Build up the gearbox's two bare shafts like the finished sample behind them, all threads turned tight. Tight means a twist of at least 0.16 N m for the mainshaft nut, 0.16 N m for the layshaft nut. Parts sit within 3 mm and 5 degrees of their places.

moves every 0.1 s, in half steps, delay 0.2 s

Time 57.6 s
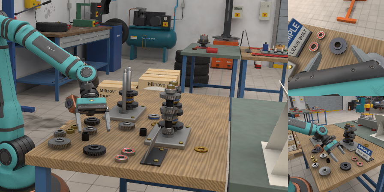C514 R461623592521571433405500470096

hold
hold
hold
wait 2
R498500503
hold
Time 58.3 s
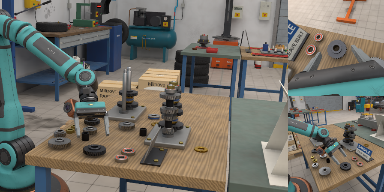C514 R461625590521571433404500471096

hold
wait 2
R502514492
R506532483
R510548468
R511554462
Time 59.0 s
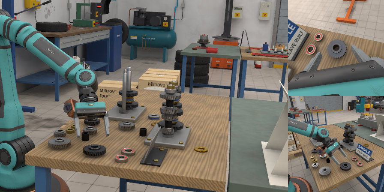C514 R461626590521571432404500471096

R508550467
R506540478
R503524488
R500512496
hold
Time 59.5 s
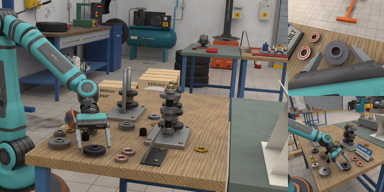C514 R463635584521571433404500471096

hold
hold
R499498502500500500471
hold
hold
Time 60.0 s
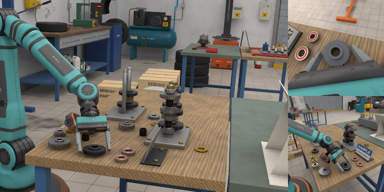C514 R463637583521571432404500471088

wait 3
R500482504
R501464514
R506434541
R511412572498502499500
R514400604498504499500
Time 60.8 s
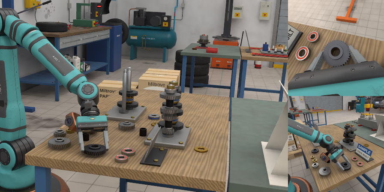C514 R463635584520571433404500471078

R519402625
R521408639498506499500
R522416646
R524420649501506498500
R523422649501506498500
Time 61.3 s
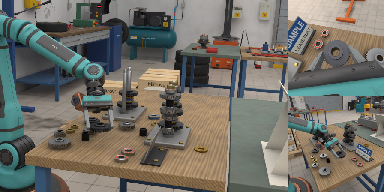C514 R467617606518571432404500474078

R524424649
R525424649500504500500
R524422648500504500500
R525420648500504500500
R523420649
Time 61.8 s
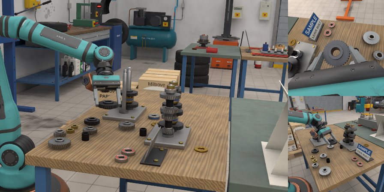C514 R471604632516571431403500477078

R524418648
R524416646498502499500
R524416646
R524418647498504499500
R525424650500504500500
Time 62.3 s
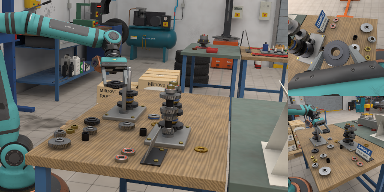C514 R476589660515571431402500479078

R526432654501506498500
R526444656501508498500
R525460659498512499500
R526478661498514499500
R524496659498516499500
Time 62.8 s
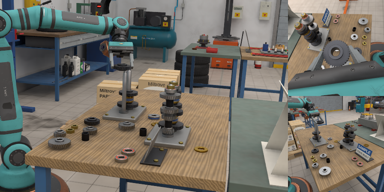C514 R482575693512571431402500483078

R523510650500518500500
R516516620500516500500
R511516587500514500500
R504510550
hold
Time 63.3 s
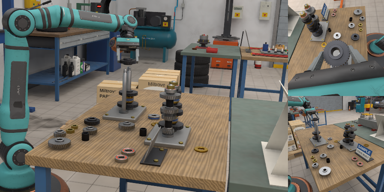C514 R486575721505571430400500493078

R500498508
hold
hold
R499506502
R499516502
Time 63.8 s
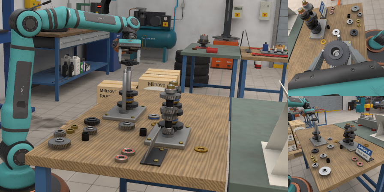C514 R487577726503571430400500496078

R499526502
R498530499
R498532499
R498536499
R498548499
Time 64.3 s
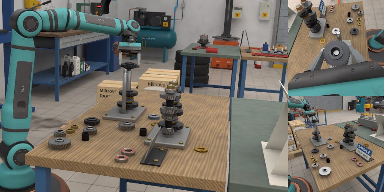C514 R487582726503571429400500496078

R498562499
R498582499
R498594501
R498590501
R498574499
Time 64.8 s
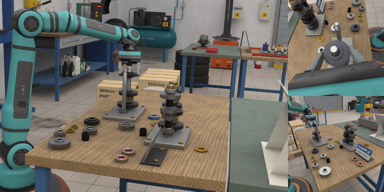C514 R487596726503571429400500496078

R498552499
R498534499
R498518499
R498508499500500500517
R498502499
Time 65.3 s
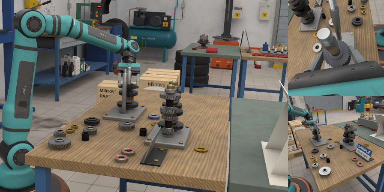C514 R487607726503571429400500496078

R498500499
hold
hold
hold
hold
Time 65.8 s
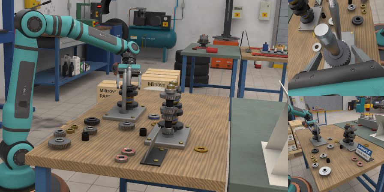C514 R487608726503571429400500496095

hold
hold
R497496497
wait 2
R498492514
R501484534501504498500
R513472556504514499500
R529462565509528498500
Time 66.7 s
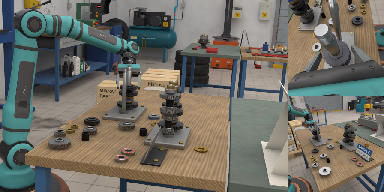C514 R487607728503571429400500496095

R556458546515548500500
R580458517519568496500
R601464477521582494500
R613472447523590490500
R617480424522592488500
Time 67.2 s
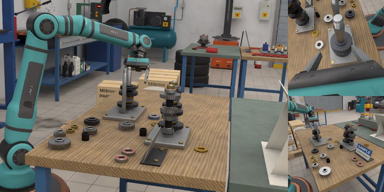C514 R496601736485576437403500523095

R617484408522594485500
R617486398518594483500
R617490391516594481500
R614492391512594480500
R611494389508594480500
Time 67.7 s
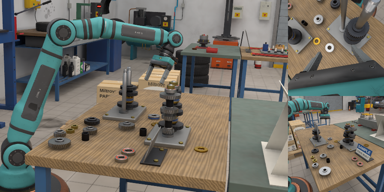C514 R522598718460587471441500581095

R606494388506596482500
R602496387501596484500
R596498387500598487500
R590500390499598490500
R582500389498598495500
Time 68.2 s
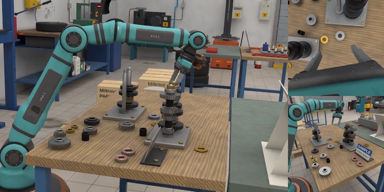C514 R542597699461592499496500600095

R575502390501598498500
R569502389502598502500
R562504389504598504500
R552506388507598507500
R543510386511596509500
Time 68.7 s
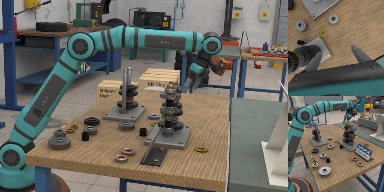C514 R559598676471593525565500576095

R535516377515596509500
R528524366520594509473
R520534355521588506500
R511544349523580504500
R500552346523570501500
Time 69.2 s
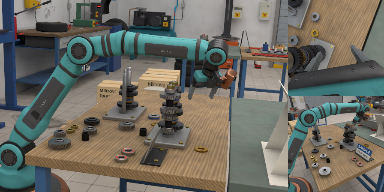C514 R566602651489587548598500522070

R490558347525560498500
R482562348524550498500
R477566351521540497500
R472570357519530495500
R469568369518522495500
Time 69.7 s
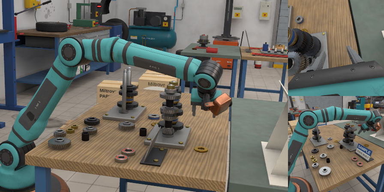C514 R565613621512578562598500481068

R471556395514516494500
R478540424510510496500
R486522456
R491510478502502500500
hold
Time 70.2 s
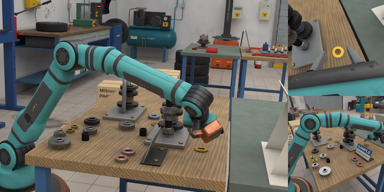C514 R561624601521571567595500470068

R498498500
hold
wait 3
R498496506
hold
hold
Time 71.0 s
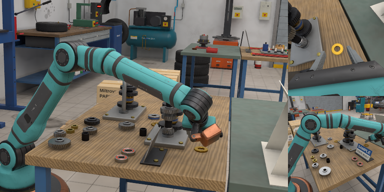C514 R560625599521571567595500470068

hold
hold
R503514512
R508532524
R510550535
R513558541
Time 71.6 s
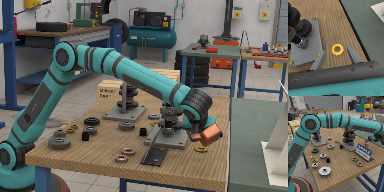C514 R560626601521571567595500470068

R508552536
R506542526
R503526516
hold
hold
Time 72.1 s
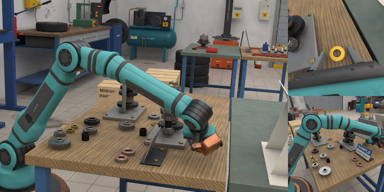C514 R563637607521571567595500470068

hold
R498498502500500500471
hold
R498500502
hold
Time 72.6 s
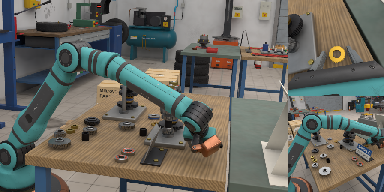C514 R563637607521571567595500470051

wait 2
R498482506
R499462514496496500500
R503430540490488503500
R506408568484480503500
R508400600476470505500
R511404620470464504500
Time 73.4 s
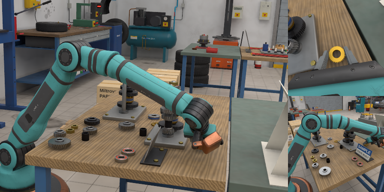C514 R563633609520572567596500472050

R509414636466458505500
R505420643466452502500
R494424647467440500500
R480424644472430497500
R462422638476418495500
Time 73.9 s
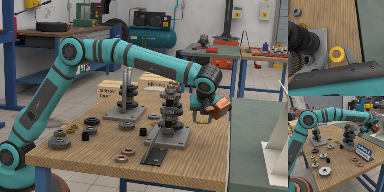C514 R565616631503584554600500495050

R447422628480410494500
R437426615485406494500
R432430604489404495500
R428432594494402495500
R424434586495402496500
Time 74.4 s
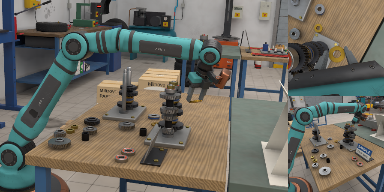C514 R558602658482592534588500548050

R420436579499402498500
R419438573500402498500
R417440570500402500500
R418442567500402500500
R416444565500402502500
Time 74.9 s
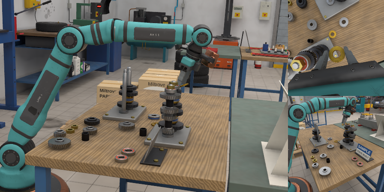C514 R542588676468594511532500595050

R416446564500402504500
R413450567499402506500
R414454571498402509500
R412460573495402511500
R409466575492404512500
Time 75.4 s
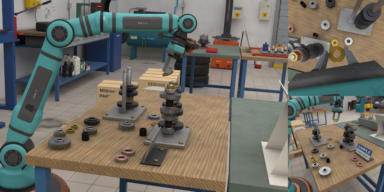C514 R528579688466594490473501596050

R408472578488404515500
R405480582483406515500
R400488589476406517500
R397498593471410515500
R396510595465416513500
